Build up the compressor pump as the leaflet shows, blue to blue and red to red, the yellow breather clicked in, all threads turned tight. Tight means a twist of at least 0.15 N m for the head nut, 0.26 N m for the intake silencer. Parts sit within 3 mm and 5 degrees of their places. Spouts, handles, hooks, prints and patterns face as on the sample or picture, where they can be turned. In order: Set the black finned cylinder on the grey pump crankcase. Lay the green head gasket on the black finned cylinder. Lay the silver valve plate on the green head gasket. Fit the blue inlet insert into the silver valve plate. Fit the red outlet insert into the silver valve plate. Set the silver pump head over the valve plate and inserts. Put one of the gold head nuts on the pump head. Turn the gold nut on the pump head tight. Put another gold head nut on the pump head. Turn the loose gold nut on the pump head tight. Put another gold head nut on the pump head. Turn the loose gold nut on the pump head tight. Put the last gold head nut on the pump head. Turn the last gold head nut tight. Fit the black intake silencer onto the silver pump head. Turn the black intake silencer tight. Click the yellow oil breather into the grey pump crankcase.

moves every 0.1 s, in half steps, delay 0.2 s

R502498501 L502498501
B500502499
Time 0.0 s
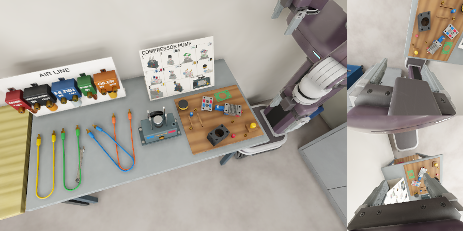C561 R609625424500600499525499403094e648526465 L597650331500600499474500597094e639542357

B500508496
B501516493
B501523489
B501531485
B501538482
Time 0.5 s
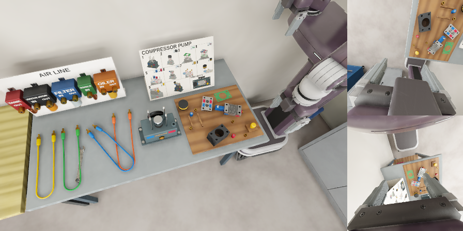C561 R610625422500600499524499403094e649526462 L596649329500600499476501597094e638542354

B502545479
B503550476
R503500499 B503555473
R501500498 L501500498 B503559471
B503563469
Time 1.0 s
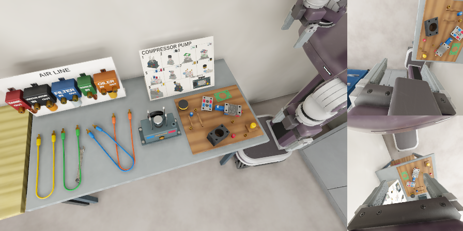C561 R614625404500600499516499401094e656526443 L593650312500600499483501599094e637542336

B504566469
B504568468
B504569467
B504569467
B504567467
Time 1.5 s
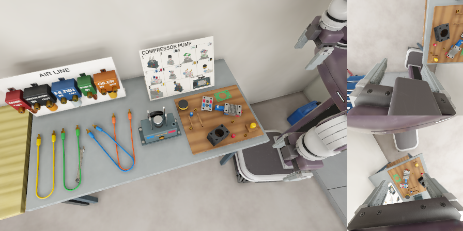C561 R618625376500600499504499400094e663526411 L586650288500600500495500600094e633542307

B504565468
B503563469
B503560471
B503555474
B503550476
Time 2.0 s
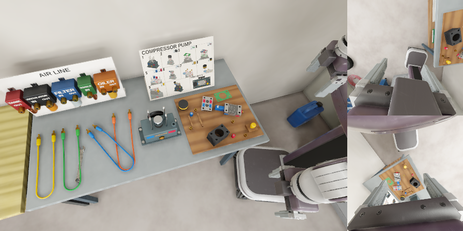C561 R618625349500600499492499400094e668526378 L576650265500600500508500600094e624542278

B502545479
B501538482
B501531485
B501524488
B501517492
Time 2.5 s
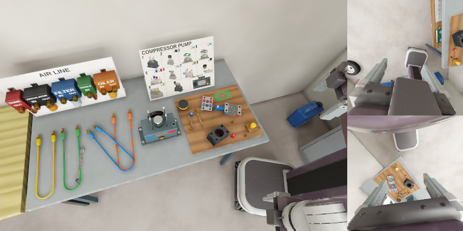C561 R616625329500600499484500401094e668526353 L567650249500600500516500599094e616542258

B500509496
B501504498
B504504495
B508509490
B513516485
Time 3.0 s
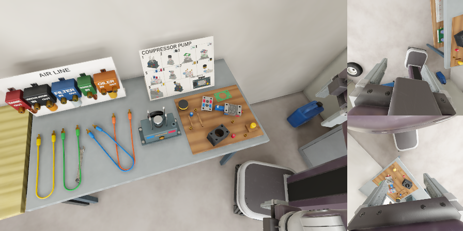C561 R615625325500600499482499402094e668526346 L565650246500600500518500598094e613542252

B517521481
B521526476
B525531472
B529535467
B532538464
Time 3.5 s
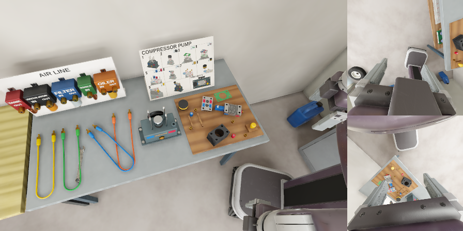C561 R607625321500600499475499403094e661526339 L551650246499600500525500597094e601542248

B535542460
B538545457
B541548454
B543550452
B545552450
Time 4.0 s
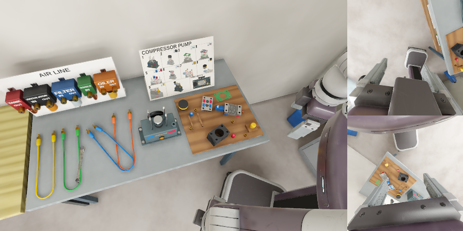C561 R588625314500600499461499408094e645526324 L521650248499600500539500592094e572542243

B547554449
B547554448
B547555448
B547555448
B546554448
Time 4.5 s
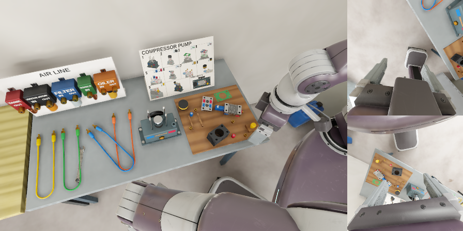C561 R561625309500600499444499417094e619526309 L482650258500600500556500583094e533542243

B545552449
B545551451
B543549453
B540547455
B537544458
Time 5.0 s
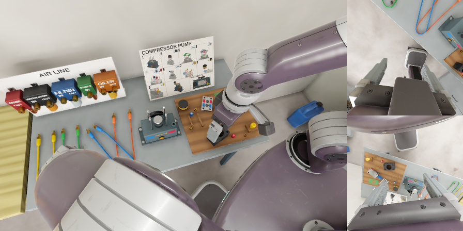C561 R534625310500600499429499430094e591526298 L447650274500600500571500571094e494542250

B534541461
B531537465
B527533469
B523529473
B519524478
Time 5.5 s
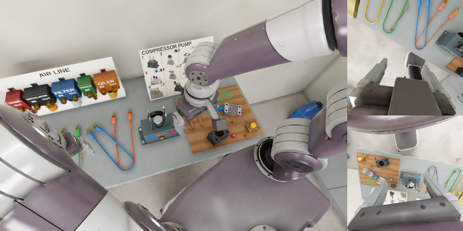C561 R514625314500600499419499441094e568526293 L423650292500600500581500559094e464542261

B515518483
B511513488
B507508492
hold
hold
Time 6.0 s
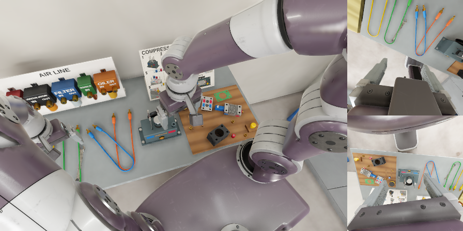C561 R504625317500600499415499447094e556526292 L412650301500600500584500554094e450542268

hold
hold
hold
R500500500500502500479 L500500497
R509508503500506500500 L511498483
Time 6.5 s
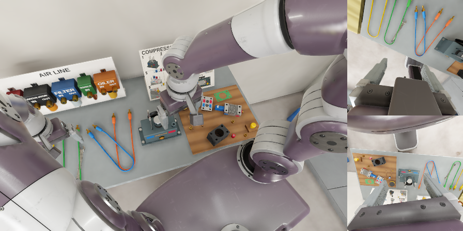C561 R505625317499600499415499447094e555526292 L412650301499600500585500553094e449542269

R520518506500512500500 L524498467
R534538511500526500500 L534496452
R547556518501536501500 L535498445
R555568524500544500500 L519498449
R558574526500548500500 L501498456
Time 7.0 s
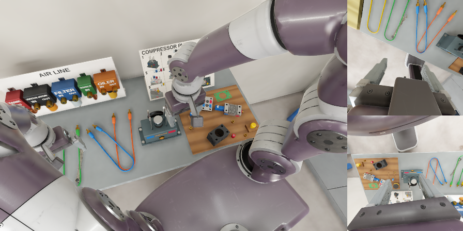C561 R509632320500600499408499460073e554527293 L417650294499600500585500553094e451540265

R558578529501550499500 L487500465
R558578529501550499500 L483500472
R560578528503550500500e476534558 L489498483e493500496
R561578526503552500500e481542568 Le497498500
R561578526501552499500e488548575 Le497500503
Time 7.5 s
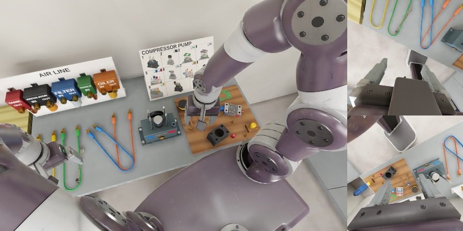C561 R525653327500600499400500504073e547531304 L416650284500600500585500553094e452538260

R562576528501550499500e499558572 Le497498503
R562578528503550500500
R562578528503550500500
R561578526501550499500
R558578526501550501500
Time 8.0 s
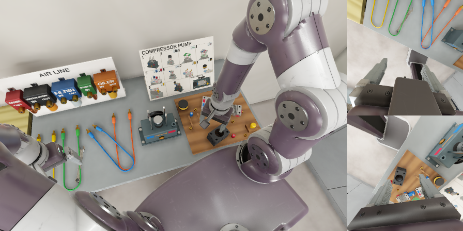C561 R541674335500600499413500550073e545546324 L416650283500600500585500553094e451537260

R552576524501546501500
R544570521501536499500
R527556513503522497500
R511538503503510500500
R504518499
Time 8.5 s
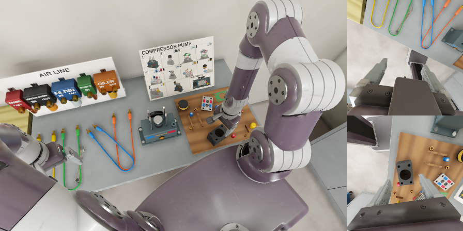C561 R554694342500600499439501579073e554566344 L416650284500600500585500553094e451537260

R501504499
R500500497501500499500
hold
hold
hold
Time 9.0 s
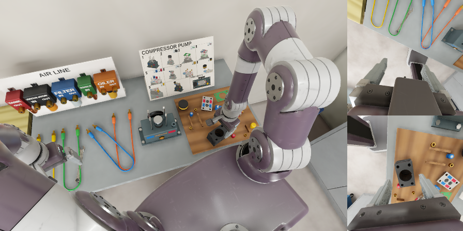C561 R555698342500600500441500581073e555571347 L416650283499600500585500553094e451537260

hold
L503498497
R503496497
L501498496
hold
R501500499
hold
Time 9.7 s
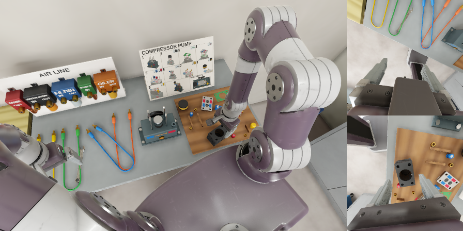C561 R555698342500600500441500581073e555571347 L416650283499600500585500553094e451537260

R501508499
R503526500
R503540503
R503542503500502500500
R503540500
R501536499
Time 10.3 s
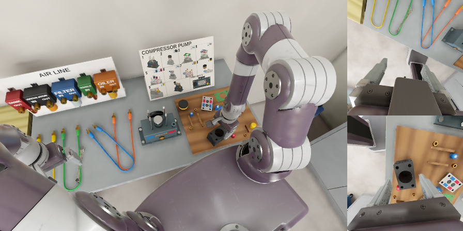C561 R555703342500600500441500581073e555577350 L416650283500600500585500553094e451537259

R501532499
R501528496
R500520497
R500508500
hold
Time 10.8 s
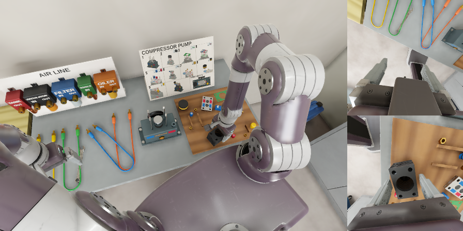C561 R556713342500600500442500581073e555587353 L416650283499600500585500553094e452537259

hold
R501498499500500500460
R501498499500500500460
R501498499500500500460 L501498499
R501498499500500500490
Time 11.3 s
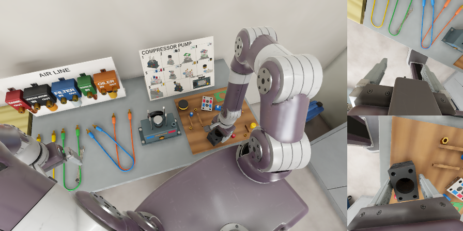C561 R556715343500600500442500581056e555588353 L416650283500600500585500553094e452537259

R501498499500500500490
R501498499500500500490
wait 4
R500480500
R500460500
R494440500
R487430499500502500500
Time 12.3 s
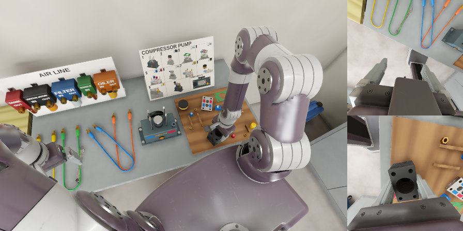C561 R556714343500600500442501581057e555587353 L416650283499600500585500553094e452537259

R470418502500504500500
R452416503500508500500
R436418507500510500500
R431422510500510500500e449434461 Le500500500
R431424510503510500500
